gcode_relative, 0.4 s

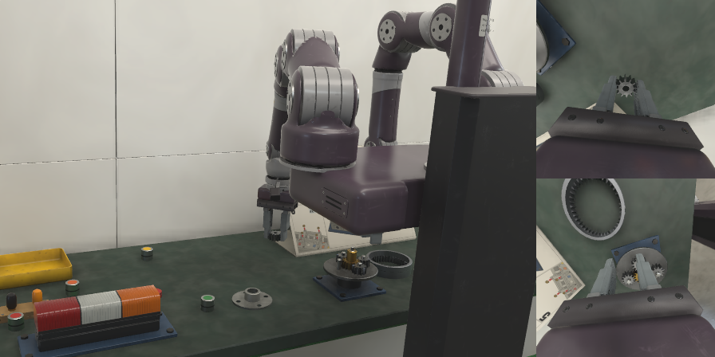R 351 -168 118, 0 0 -100, -99 13 0, 37. L 500 20 92, 0 0 -100, 70 71 0, 33. Base. Camera -812 741 638, 86 -45 -26, -45 -89 6

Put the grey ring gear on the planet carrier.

T1 G91 G1 X46.1 Y-73.0 Z-13.7 A0.1 B-0.2 C-15.0 S30.8
T2 G91 G1 X-56.4 Y-30.8 Z23.5 A0.2 B-0.2 C-15.0 S0.0
